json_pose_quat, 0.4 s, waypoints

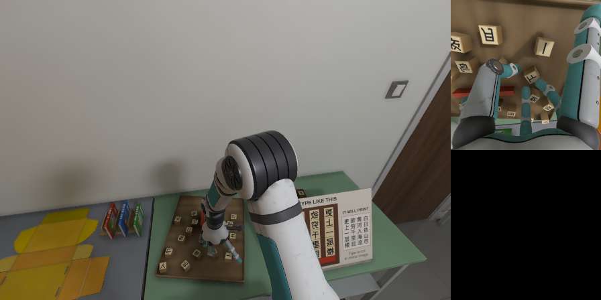R 500 112 56, 0 0 -100, -41 91 0, 38, tips 0 -27 146, 109 -35 133, 16 22 147, -16 22 147, -113 -37 129. Base. Camera 28 170 876, 80 -16 -58, -20 -98 0
{"arm": {"position": [0.500, 0.112, 0.056], "rotation": [0.002, -0.212, 0.977, -0.001], "gripper": 0.038, "thumb": [0.000, -0.027, 0.146], "index": [0.109, -0.035, 0.133], "middle": [0.016, 0.022, 0.147], "ring": [-0.016, 0.022, 0.147], "little": [-0.113, -0.037, 0.129]}, "base": [0.000, 0.000, 0.000]}

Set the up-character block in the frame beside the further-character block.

{"arm": {"position": [0.494, 0.123, 0.059], "rotation": [0.003, -0.174, 0.985, 0.002], "gripper": 0.039, "index": [0.113, -0.036, 0.129]}, "base": [-0.001, 0.000, 0.000]}
